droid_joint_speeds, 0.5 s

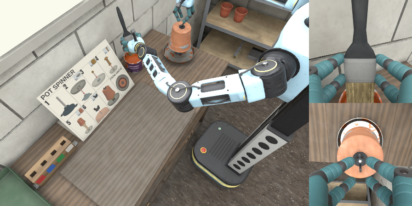R joints 89 8 -78 50 81 -98 31, 592 -62 265, 0 0 -100, 98 19 0, 16, tips 18 -16 131, 19 16 131, -19 16 131, -19 -16 131. L joints 56 39 -66 70 -151 14 -48, 747 202 207, 90 -31 -32, -31 -95 6, 44, tips 19 29 130, 19 -31 131, -19 -31 131, -19 30 131. Torso joints 800. Base. Camera 83 757 935, 35 -40 -85, -76 -65 -1

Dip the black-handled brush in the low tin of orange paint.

[0.00, 0.00, 0.00, 0.01, 0.00, 0.00, 0.00, 0.86, 0.000, 0.000, 0.000, 0.000, 0.000, 0.000, 0.000, 0.000, 0.000, 0.000, 0.000, 0.000, 0.04, -0.13, -0.04, -0.21, -0.01, -0.17, -0.08, 0.74, 0.000, 0.000, 0.000, 0.000, 0.000, 0.000, 0.000, 0.000, 0.000, 0.000, 0.000, 0.000, 0.000, 0.000, 0.000, 0.000]
